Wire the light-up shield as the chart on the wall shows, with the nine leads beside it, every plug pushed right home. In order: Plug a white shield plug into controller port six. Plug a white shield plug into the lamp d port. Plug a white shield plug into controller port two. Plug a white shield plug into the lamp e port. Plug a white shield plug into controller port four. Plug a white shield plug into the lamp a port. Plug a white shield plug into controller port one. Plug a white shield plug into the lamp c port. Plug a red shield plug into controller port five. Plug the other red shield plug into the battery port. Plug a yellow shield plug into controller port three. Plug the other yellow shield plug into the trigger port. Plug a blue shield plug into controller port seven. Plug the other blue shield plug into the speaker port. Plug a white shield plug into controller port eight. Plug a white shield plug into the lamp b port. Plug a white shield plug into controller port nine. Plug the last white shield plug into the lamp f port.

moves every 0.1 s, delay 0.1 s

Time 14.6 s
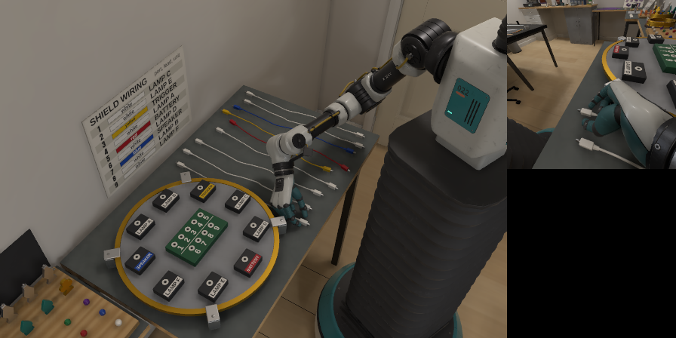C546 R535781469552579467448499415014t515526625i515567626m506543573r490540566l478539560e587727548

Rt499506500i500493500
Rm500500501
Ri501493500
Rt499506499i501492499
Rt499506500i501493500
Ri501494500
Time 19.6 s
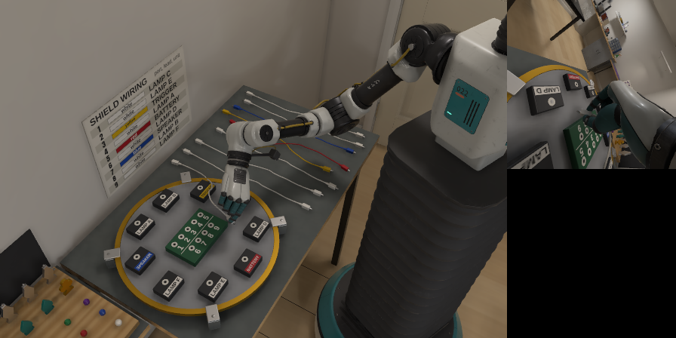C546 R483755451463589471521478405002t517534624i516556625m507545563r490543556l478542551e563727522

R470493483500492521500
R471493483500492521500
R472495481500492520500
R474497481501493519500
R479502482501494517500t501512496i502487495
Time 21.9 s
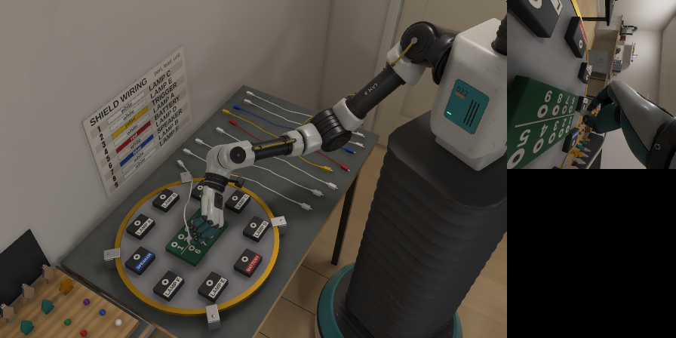C546 R460757436431561462548499412002t517534624i516556625m507545563r490543556l478542551e555722502

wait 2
R502500500
R502501500501500501500
R502504500
R502506500502500502500
R502507501
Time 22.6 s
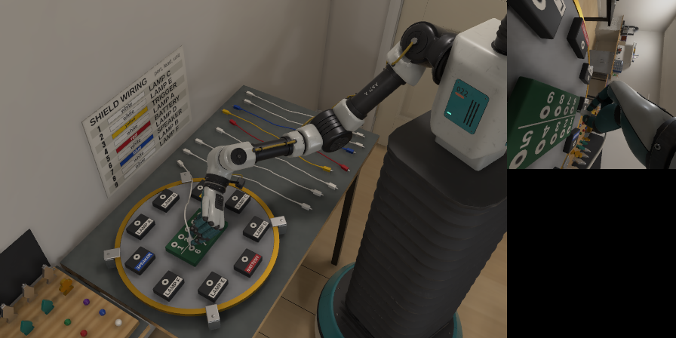C546 R460759436430561462548500412002t517534624i516556625m507545563r490543556l478542551e555723502

R502506501
R502505501
R501505500
R501504500
R501505501501500500500t501512496i502487495
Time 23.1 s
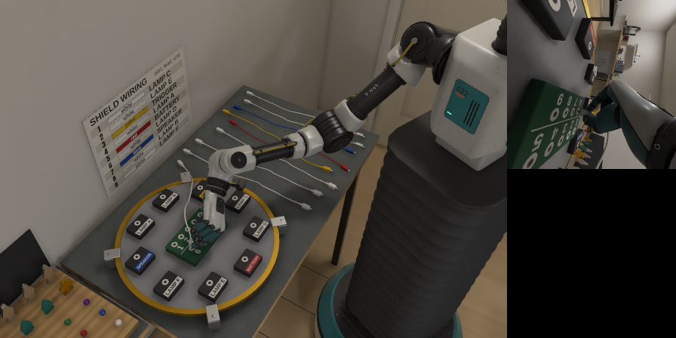C546 R460762436429560463548502412002t516534624i516556625m507545563r490543556l478542551e556723501

Rt501515495i502485494
R501504501t502517494i503482493
Rt503519493i504480491
R500503501t503521492i504478490
Rt504523490i505475488
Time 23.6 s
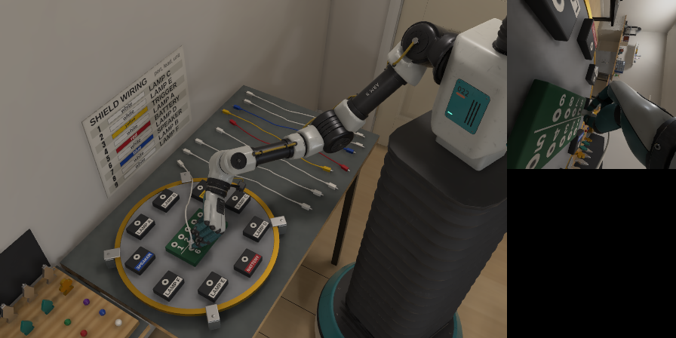C546 R461763436429560463548502412001t515535624i516556625m507545563r490543556l478542551e555723501

hold
hold
hold
R500504502
R500505502
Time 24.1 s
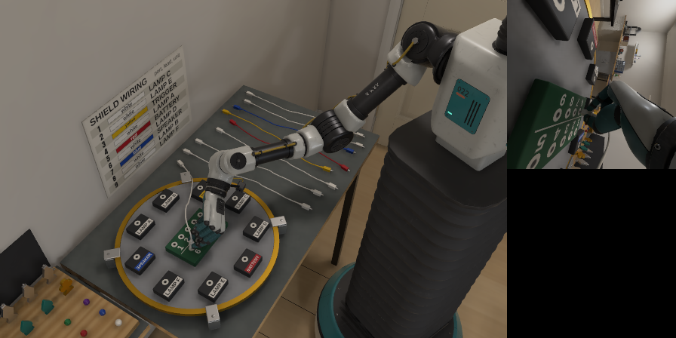C546 R460763436429560463548502412000t516535623i516556625m507545563r490543556l478542551e555723501

R499507503
R498508503
R498509502
R498510501
R500510500
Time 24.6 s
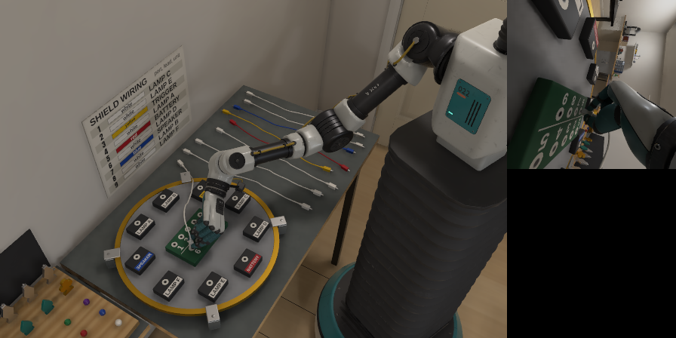C546 R460763437429559462548502412000t516536623i516556625m507545563r490543556l478542551e555722501

hold
R502508501
R503506502
R503506503
R502507504
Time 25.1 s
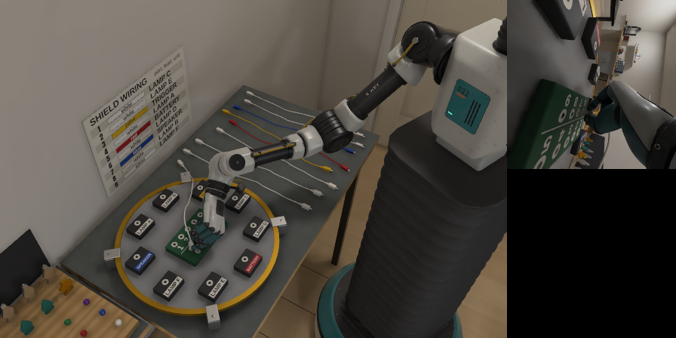C546 R460765436429560463548502412000t515536623i516556625m507545563r490543556l478542551e555723501

R501507505
R500507505t506522491
R499507504
hold
R499508502
R499508501
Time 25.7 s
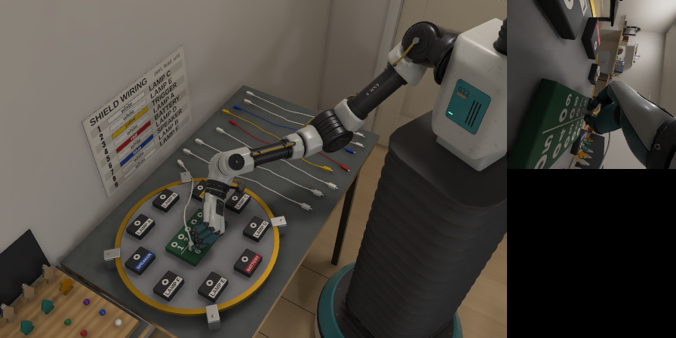C546 R460765437429559462548502412000t515536623i516557626m507545563r490543556l478542551e555722501

R500508502
R501508503
hold
hold
R501504501t505516495i504480492
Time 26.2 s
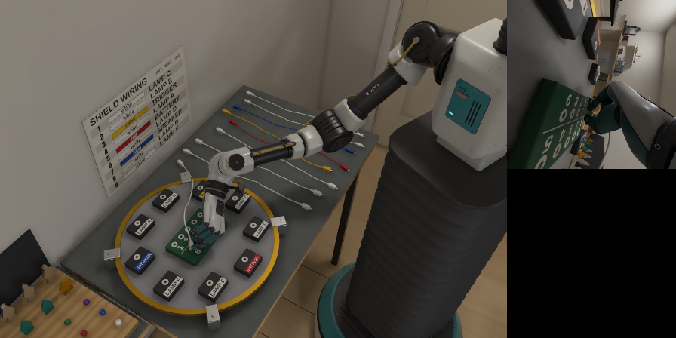C546 R460765437429559462548502412000t515536623i516557626m507545563r490543556l478542551e555722501

R502500500t502505499i501493498
R502500500t500499500i499501500
R502500501t499497500i495503500
R501498500t500495499i499504499
Rt500493500i498507499m500499505r500498504l501498503
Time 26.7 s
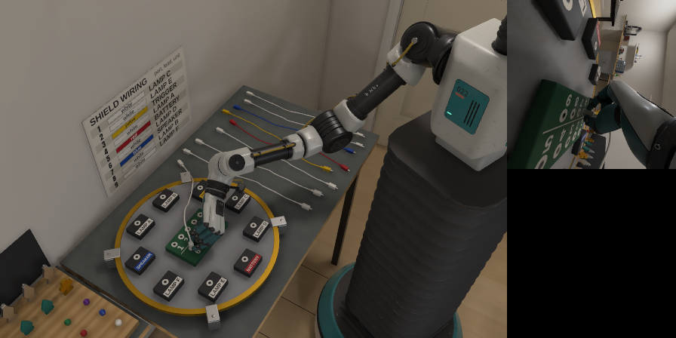C546 R460765437429561463548502412003t515534624i517560626m507545563r490543556l478542551e555723501

Rt500496501m500499504r500499503l500499503
R502496499i498504500m500499508r500498507l501498506
R502496500i499500500m499500505r500500504l500499503
R504495501i500499500l500500503
R506492503m500500502r500500502l500500502
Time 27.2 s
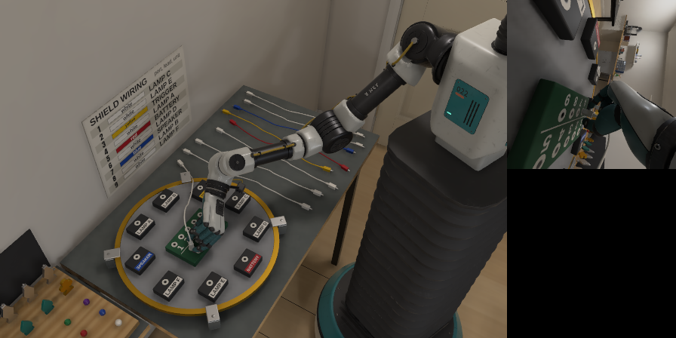C546 R460764437429561463548502412011t515529624i515566625m507544570r490541562l478540556e555723501

R509488505m500500502r500500502
R511481506m500500502r500500502
R512475506m500500502r500500502l501500501
R511470507500501500500m500500502
R507470509500503499500r500499501
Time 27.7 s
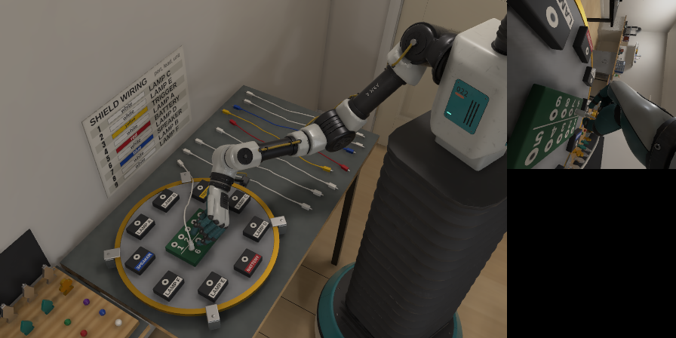C546 R464758439429561463548502412011t515529624i515566625m506544573r490541565l478540559e558725505

R503473514500507499500
R497480519500510498500t500499500
R494490525501514497500
R489498531501518497500
R488504535500520497500
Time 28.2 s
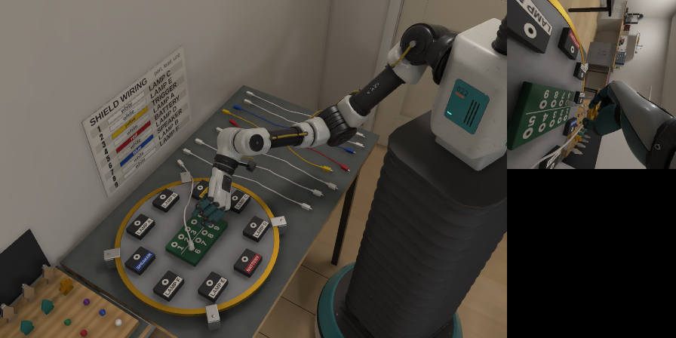C546 R464748447427563472537502407011t515528624i515566625m506544574r490540566l479540559e560727512

R487506538499521497500i500501500
R486506539499521497500
R486507540500522496500
R486507541500522496500
R486507541500522497500t500499500
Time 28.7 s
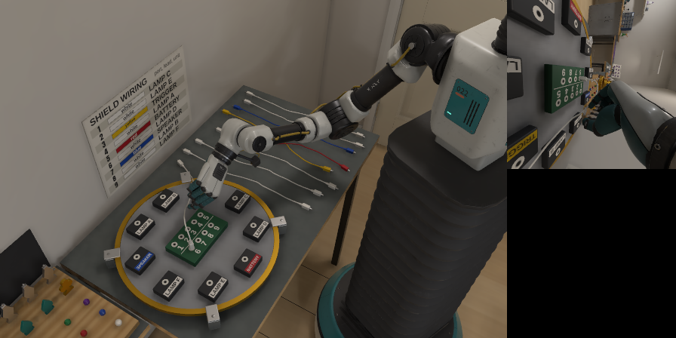C546 R457752465426567496505500400012t515528624i515566625m506544574r490540566l479540559e563727520

R486507542499522497500
R487507542499521497500
R488507543499521497500
R488507543500521498500
R489507542500522498500
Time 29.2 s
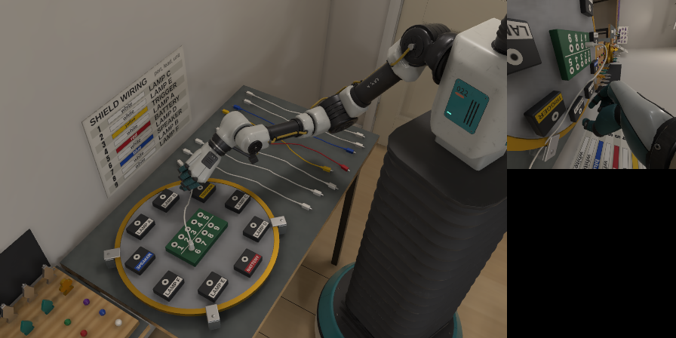C546 R451756486433572520470499404013t515527624i515567625m506544574r490540566l479540559e563726525

R489507542500522498500
R489508542499522498500
R489509543499521498500
R491510541499521498500
R492510540499520498500
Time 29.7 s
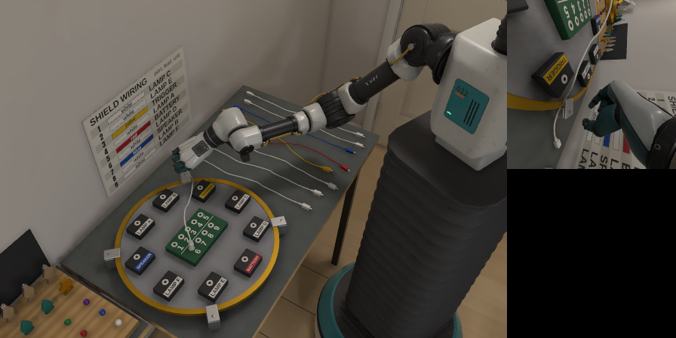C546 R445761507447575540440499420013t515527624i515567625m506544574r490540566l479540559e561724528

R494509534499518499500
R496507528499515499500
R498504519500511500500
R499502512500507500500
R501500506
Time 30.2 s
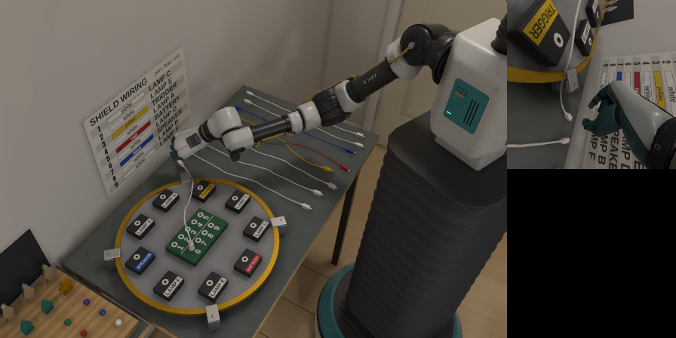C546 R443766523461577551421500439013t515527624i515567625m506544574r490540566l479540559e558722527

hold
hold
hold
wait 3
R500502500
R499506501
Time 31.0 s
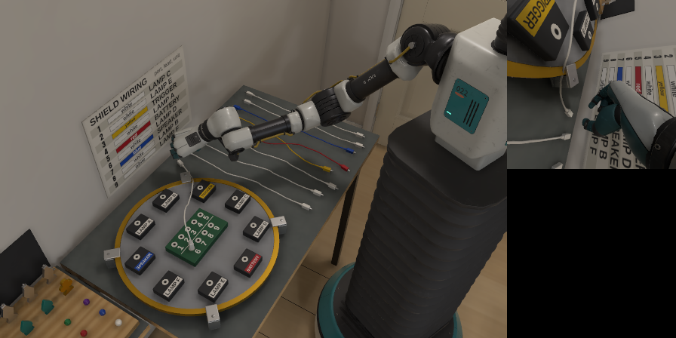C546 R443766524462577552419500441013t515527624i515567625m506544574r490540566l479540559e558722527

R498514503500499500500
R498520505500498500500
R498524506
R498523505
R499519503500499500500
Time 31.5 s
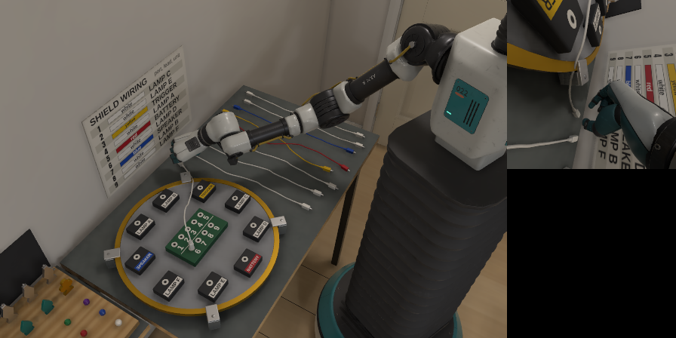C546 R441774526462577551420500440013t515527624i515567625m506544574r490540566l479540559e556722524

R500515501
R501508500
R502504499
hold
hold
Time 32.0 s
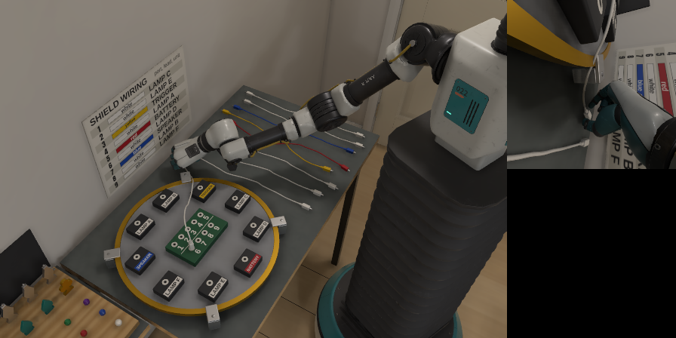C546 R441781527461577551420500439013t515527624i515567625m506544574r490540566l479540559e554721521

hold
Rt500505500i500495500
hold
Rt500505500i500494500
R501499500t501505500i501494500
Rt500504500i501494500
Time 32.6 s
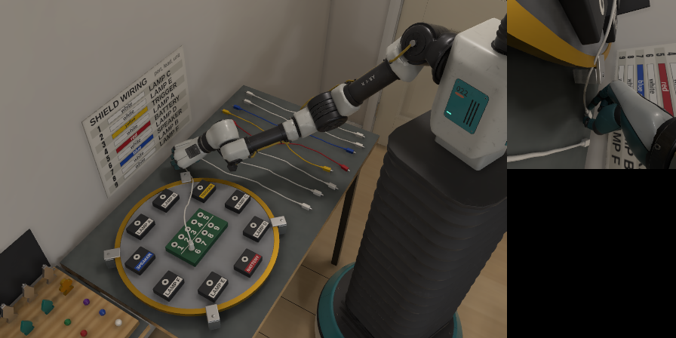C546 R441781527461577551420500439007t515532624i515563626m506544574r490540566l479540559e554721520

Rt500504500i501493500
Rt500505500i501492500
Rt500504499i501493498
Rt502514495i503484494m500500498r500500498l500500499
Rt503523490i505476488m500500497r500500497l500500497
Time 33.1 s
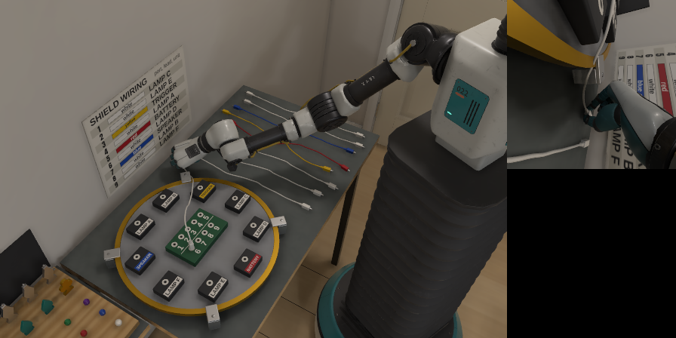C546 R441781527461577551420500439001t515535625i515558627m506544574r490540566l479540559e554721520

Rt503525489i505474487m500500497
Rt503525489i505473487m500500497r500500497
Rm500500497r500500497l501501498
Rm500500497l501501498
Rm500500497r500500497l501501498
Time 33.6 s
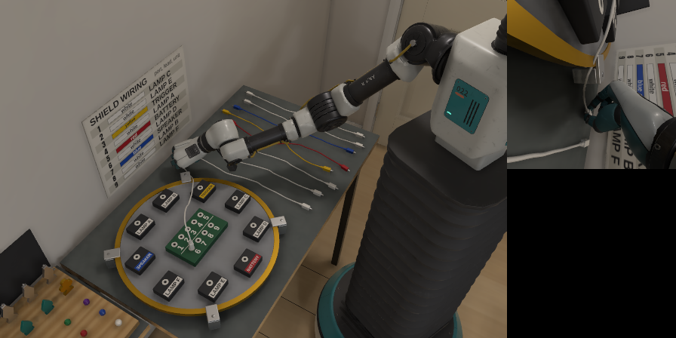C546 R440781527461577551420500439000t515537624i516557626m506544570r490540562l479540556e554721520

Rm500500497l500500498
R503498499m500500497r500501497l500500498
R504495498
R504489496m500500497r500501498l500501498
R504481493t503521492i504476490r500501498
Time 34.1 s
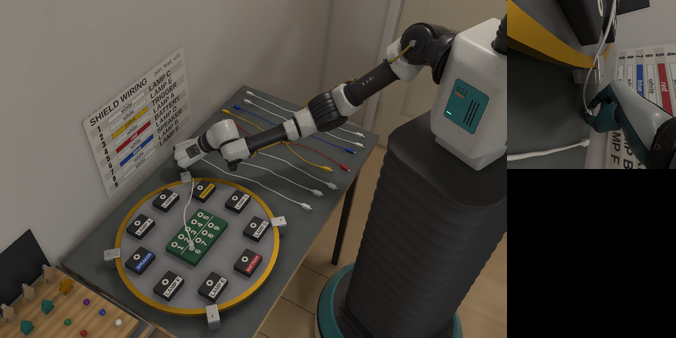C546 R441781527462577551420500440000t515537624i517557626m507544565r490541558l479541552e555721521

R505473487498500500500t502514496i502483494m500501498
R507468480496501500500t502511496i502486495r500501499
R508463470493501499500t502512496r500502499
R510461463491501498500
R513460457488500496500t502514495
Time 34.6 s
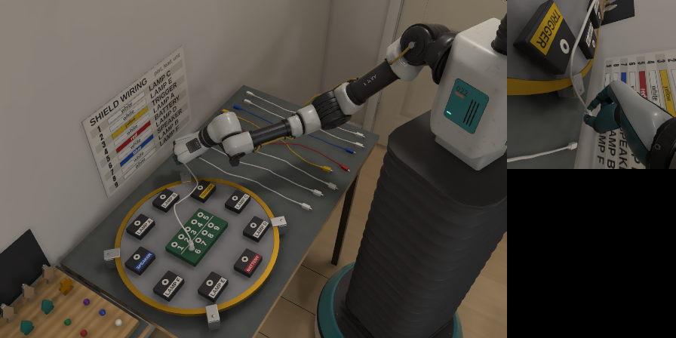C546 R443768518462580547420497440001t515535624i516557626m507545563r490543556l478542551e558723525

R517462456486500494500t503517494i503483494
R521467459485499492500t503519493i504481492
R524472462484499490500t503522492i504478491
R527481468484498488500t503524491i503476489
R528488472483497487500t504526489i501474487
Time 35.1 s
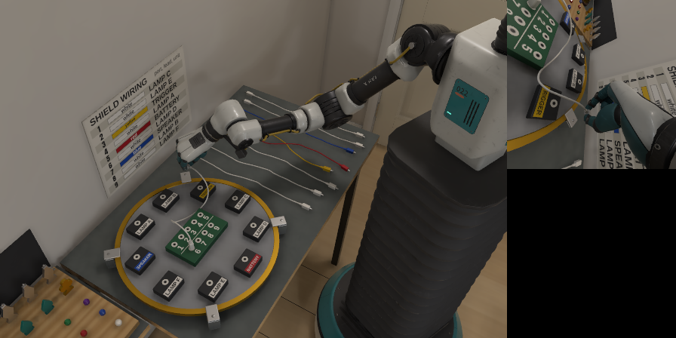C546 R452753498471592527420492441000t514536624i519557626m507545563r490543555l478542551e559723525

R528495477483497486500t506526489
R526499480484498486500i505474488
R525502482484498485500
R525503482484499485500
R526500481483499485500
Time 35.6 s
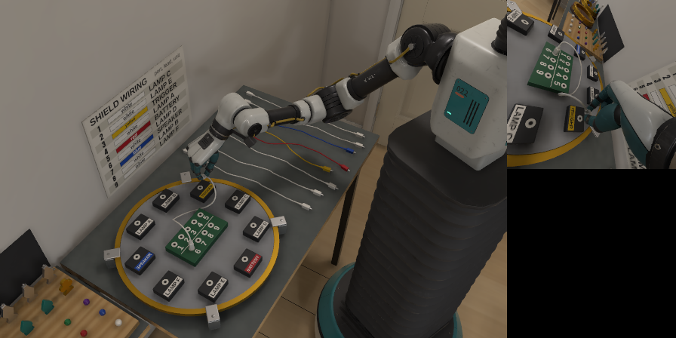C546 R465753487492600501421494440000t515536624i516557626m507545563r490543555l478542551e560722531

R527499479483499486500t505522491i504478490
R529496476484499486500t505524490i505476489
R530495472484499486500t505526489i505474488
R531494469484499486500t504523491i503477490
R531494469484498486500t504525490i505476489
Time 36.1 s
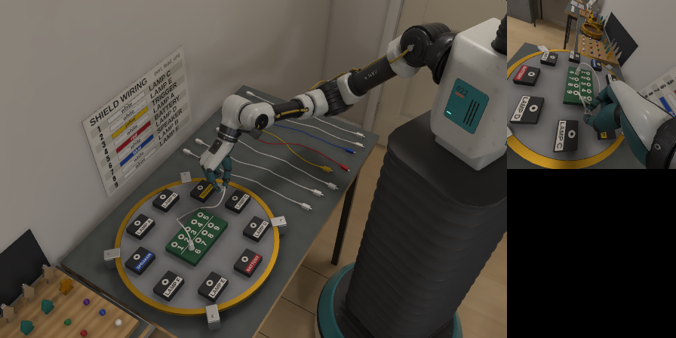C546 R479752475514596475420496440000t516536624i516557626m507545563r490543555l478542551e561721536

R531495470484498486500t504523491i504477490
R531497472484498486500t504520492i502480491
R529500474484498486500t504522491i505478490
R526503477486498486500t503525490i504475489
R521507482488499488500t502522491i503478490
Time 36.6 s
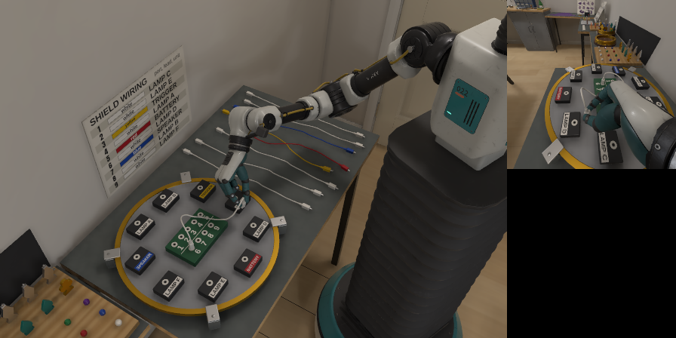C546 R493751461535581453422498438000t517536624i516557626m507545563r490543555l478542551e564723538

R516510486490500490500t502515495i503485495
R511512492493500494500t501512496i501487495
R507512495496500496500
R504510498
R502507499
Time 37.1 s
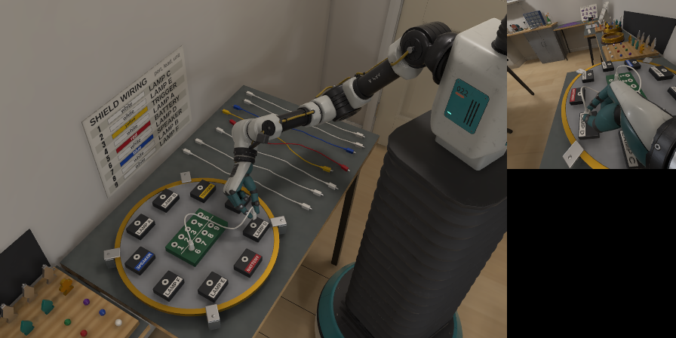C546 R499756456545570444422500438000t517536624i516558626m507545563r490543555l478542551e567725536

hold
hold
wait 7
R500499499
hold
hold
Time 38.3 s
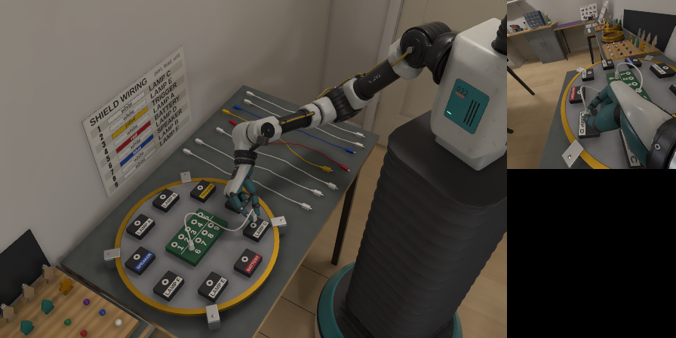C546 R499758456545570444422501438000t517536624i516557626m507545563r490543555l478542551e568726535

hold
R501500499499500501500
R501501500498500502500
R501505501497500503500
R501506502496500503500
R500507501496500503500t500512496
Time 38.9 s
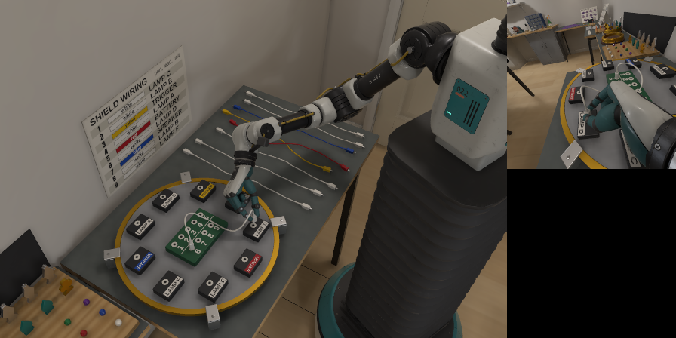C546 R499759456544569443422498438000t517536624i516557626m507545563r490543555l478542551e568726536

R500506500497500502500
R501506499
R502505499
R501505500
R501505500t500514495i502486495
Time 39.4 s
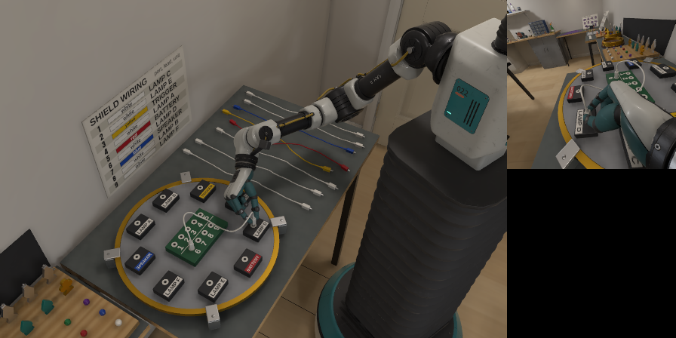C546 R499762456542568440422493438000t517536624i516557626m507545563r490543555l478542551e569726536

R501504500t500517494i503483494
R502504500t500519493i503481493
Rt500521492i504478491
Rt500523491i503476489
Rt500525489i505473487
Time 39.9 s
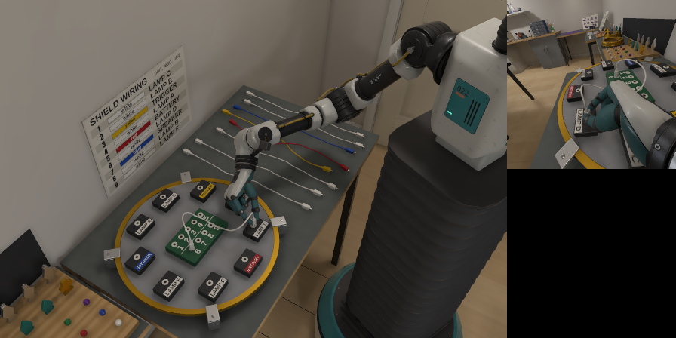C546 R499763456542568440422492438000t517536624i516557626m507545563r490543555l478542551e569726536

hold
hold
hold
R502504500
R502505501
R503507501
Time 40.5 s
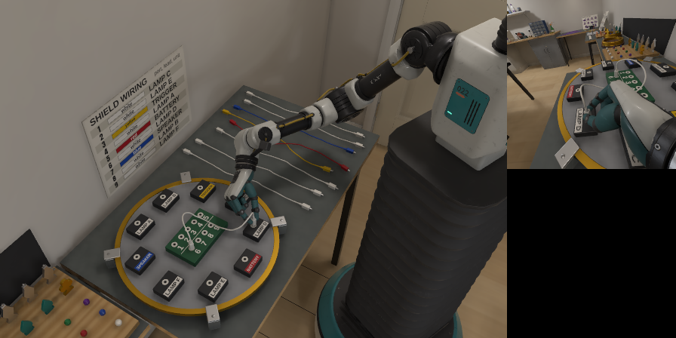C546 R499763456542568440422492438000t517537624i517557626m507545563r490543555l478542551e569726536

R504508500
R504509499
R503509498
R502509499
R500507499
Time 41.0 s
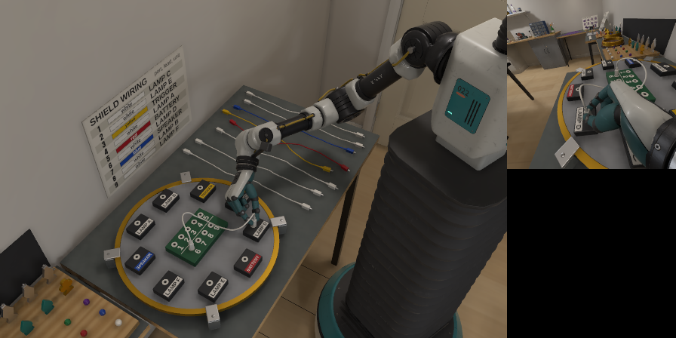C546 R499764456541568439422492438000t517537624i517557626m507545563r490543555l478542551e570727535

R500507500
R500507501
hold
R502507502
R503507502
